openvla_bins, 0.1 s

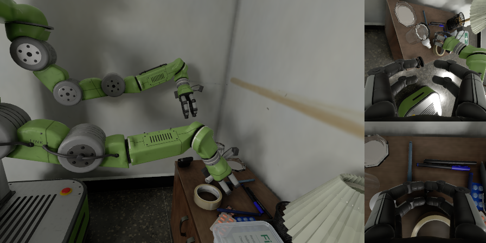R 173 235 651, 49 75 44, 28 34 -90, 0, tips 18 -8 130, 18 5 130, -18 9 131, -18 -8 131. L 41 -21 793, 24 94 -26, 1 -27 -96, 29, tips 18 23 131, 18 -22 131, -18 -22 131, -18 22 131. Camera 445, 8 -94 -32

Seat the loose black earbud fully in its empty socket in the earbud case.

128 121 125 128 128 128 0 128 128 128 128 128 128 128 128 128 128 128 128 128 128 128 128 128 128 58 128 128 128 128 128 128 128 128 128 128 128 128
